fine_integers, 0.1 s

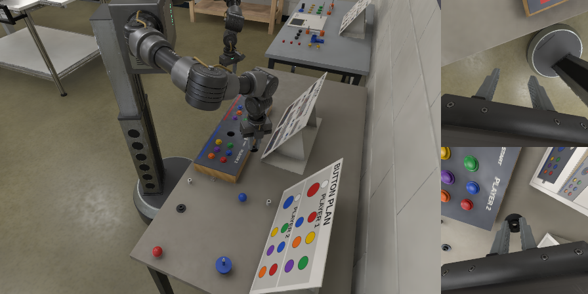R 464 -427 150, 0 0 -100, 98 19 0, 19. L 402 180 117, 0 0 -100, -84 -54 0, 52. Base. Camera 317 -1189 907, 1 71 -70, 100 -3 -1
46428,-42686,15007,19939,24271,-19,1853,40219,17987,11669,-27500,15107,1,5197,0,0,0

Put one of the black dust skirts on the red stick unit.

49279,-36959,16187,19935,24277,-1,0,40196,17975,11666,-27503,15109,2,5197,13,0,1
